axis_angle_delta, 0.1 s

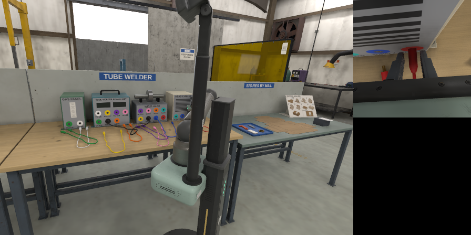R 372 -722 54, 45 -34 -83, -60 -80 0, 29. Base. Camera -348 833 530, 46 -84 -28, -87 -49 5

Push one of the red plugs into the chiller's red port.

position: -0.1 0.0 -0.1; rotation: -0.44 -0.89 -0.11 0.2; gripper: 3.2
